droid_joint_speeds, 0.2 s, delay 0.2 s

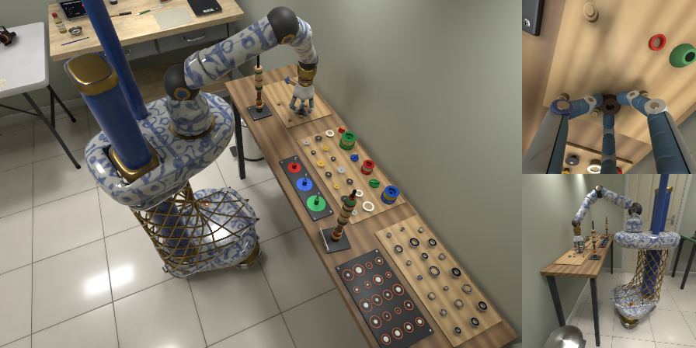R joints 31 59 32 96 -46 39 45, 540 -68 804, -1 1 -100, 94 -35 -1, 25, tips 0 -19 146, 19 10 147, -19 10 147. Torso joints 588. Base. Camera -251 -774 1760, 37 46 -81, 77 -63 -1

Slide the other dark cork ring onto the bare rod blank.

[0.04, -0.33, 0.11, 0.17, 0.20, 0.13, 0.06, 0.93, 0.000, 0.000, 0.000, 0.000, 0.000, 0.000, 0.000, 0.000, 0.000, 0.000, 0.000, 0.000, 0.00]
